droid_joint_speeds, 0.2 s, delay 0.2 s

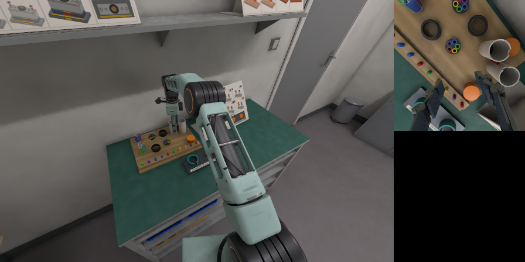R joints -15 59 8 53 -7 68 -66, 662 209 149, 0 1 -100, 100 -5 0, 67. Torso joints 395. Base. Camera 2 129 736, 72 -5 -69, -7 -100 0

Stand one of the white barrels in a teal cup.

[0.23, 0.24, 0.18, -0.52, 0.30, 0.09, 0.02, 0.52, 0.000, 0.000, 0.000, 0.00]
